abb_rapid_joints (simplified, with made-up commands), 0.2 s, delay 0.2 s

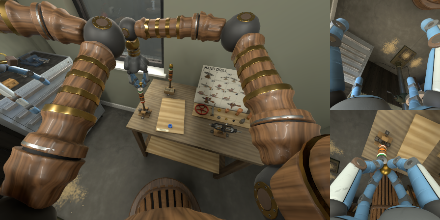R joints 12 106 -98 85 106 -84 -159, 693 81 299, -1 0 -100, -65 -76 1, 21, tips 0 -19 179, 21 0 179, 0 22 179, -20 0 179. L joints -21 104 71 116 -108 -101 -44, 489 533 427, 5 1 -100, -56 -83 -4, 195, tips 0 110 179, 110 0 179, 0 -110 179, -110 0 179. Torso joints 304. Camera 113 -6 762, 61 -7 -79, -10 -99 0
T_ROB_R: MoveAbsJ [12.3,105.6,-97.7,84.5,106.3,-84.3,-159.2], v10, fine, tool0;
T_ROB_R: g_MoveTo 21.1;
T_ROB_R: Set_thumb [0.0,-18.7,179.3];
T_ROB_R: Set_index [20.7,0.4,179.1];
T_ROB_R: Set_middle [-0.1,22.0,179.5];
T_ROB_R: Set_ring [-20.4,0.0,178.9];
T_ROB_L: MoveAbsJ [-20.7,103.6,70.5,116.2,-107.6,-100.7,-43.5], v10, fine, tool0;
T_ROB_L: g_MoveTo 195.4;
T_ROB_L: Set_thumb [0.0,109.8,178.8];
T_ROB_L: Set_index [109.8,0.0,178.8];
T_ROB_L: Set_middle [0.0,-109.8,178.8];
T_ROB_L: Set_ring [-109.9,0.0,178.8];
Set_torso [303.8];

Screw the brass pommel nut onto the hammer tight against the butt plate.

T_ROB_R: MoveAbsJ [11.0,105.4,-97.6,83.2,106.1,-84.5,-159.6], v30, fine, tool0;
T_ROB_R: g_MoveTo 6.3;
T_ROB_R: Set_thumb [0.0,-11.3,175.8];
T_ROB_R: Set_index [11.5,0.1,174.4];
T_ROB_R: Set_middle [0.1,10.9,174.2];
T_ROB_R: Set_ring [-11.7,-0.2,174.3];
